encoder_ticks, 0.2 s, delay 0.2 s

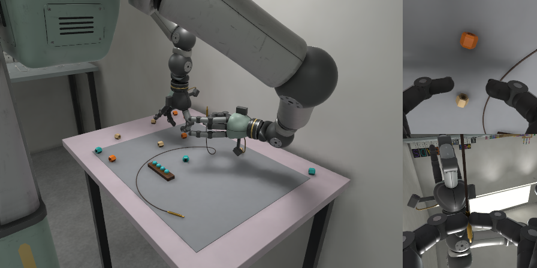R joints 51 38 -89 71 -37 68 -71, 436 -44 139, -33 94 -1, -94 -33 1, 0, tips 0 -11 129, 23 78 145, 0 6 131, -23 78 145. L joints 89 15 -126 103 -59 -8 -91, 434 101 54, 0 8 -100, 6 -100 -8, 33, tips 0 26 129, 23 -103 129, 0 -24 131, -23 -101 131. Torso joints 889. Base. Camera -137 -668 487, 60 67 -43, 75 -66 2
2627,2480,1035,2854,1631,2821,1236,0,0,-11,129,23,78,145,0,6,131,-23,78,145,3066,2224,613,3214,1376,1951,1010,33,0,26,129,23,-103,129,0,-24,131,-23,-101,131,889,0,0,2048

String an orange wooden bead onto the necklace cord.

2627,2486,1041,2865,1628,2817,1240,0,0,-6,126,23,78,145,0,-2,126,-23,78,145,3063,2241,626,3159,1364,1971,803,33,0,26,129,23,-103,129,0,-24,131,-23,-103,129,885,0,0,2048
